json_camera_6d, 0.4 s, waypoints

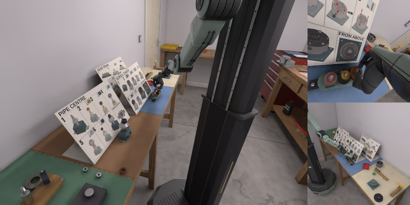R 34 -124 1421, -5 90 44, -58 -39 71, 8, tips 23 37 129, 25 72 131, 8 54 76, -13 52 67. Base. Camera 654, 3 -87 -49
{"arm": {"position": [0.034, -0.124, 1.421], "rotation": [-0.811, 0.220, -0.543, -0.583, -0.388, 0.714], "gripper": 0.008, "thumb": [0.023, 0.037, 0.129], "index": [0.025, 0.072, 0.131], "middle": [0.008, 0.054, 0.076], "ring": [-0.013, 0.052, 0.067]}, "base": [0.000, 0.000, 0.000]}

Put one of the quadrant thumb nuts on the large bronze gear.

{"arm": {"position": [0.034, -0.122, 1.423], "rotation": [-0.811, 0.221, -0.542, -0.583, -0.389, 0.714], "gripper": 0.008, "thumb": [0.023, 0.035, 0.129], "index": [0.025, 0.073, 0.131], "middle": [0.008, 0.054, 0.076], "ring": [-0.013, 0.052, 0.067]}, "base": [0.000, 0.000, 0.000]}
